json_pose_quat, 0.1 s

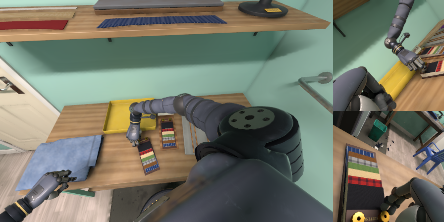R 482 -150 46, 0 1 -100, -61 79 1, 19, tips 16 29 124, 24 62 126, 7 64 126, -10 40 66, -21 39 60. L 452 177 190, 18 -46 -87, -30 81 -49, 0, tips 21 -44 80, 18 -48 125, 6 -44 75, -10 -40 66, -22 -38 60. Base. Head -42 52. Camera 107 -49 795, 46 -41 -79, -67 -74 0
{"right": {"position": [0.482, -0.150, 0.046], "rotation": [0.003, -0.323, 0.946, 0.004], "gripper": 0.019, "thumb": [0.016, 0.029, 0.124], "index": [0.024, 0.062, 0.126], "middle": [0.007, 0.064, 0.126], "ring": [-0.010, 0.040, 0.066], "little": [-0.021, 0.039, 0.060]}, "left": {"position": [0.452, 0.177, 0.190], "rotation": [0.048, -0.173, 0.951, -0.252], "gripper": 0.000, "thumb": [0.021, -0.044, 0.080], "index": [0.018, -0.048, 0.125], "middle": [0.006, -0.044, 0.075], "ring": [-0.010, -0.040, 0.066], "little": [-0.022, -0.038, 0.060]}, "base": [0.000, 0.000, 0.000], "head": [-0.735, 0.906]}

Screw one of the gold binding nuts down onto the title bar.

{"right": {"position": [0.482, -0.151, 0.045], "rotation": [0.000, -0.352, 0.936, -0.002], "gripper": 0.012, "thumb": [0.015, 0.032, 0.124], "index": [0.023, 0.058, 0.126], "middle": [0.007, 0.058, 0.125]}, "left": {"position": [0.451, 0.176, 0.190], "middle": [0.007, -0.044, 0.074], "ring": [-0.010, -0.040, 0.067]}}
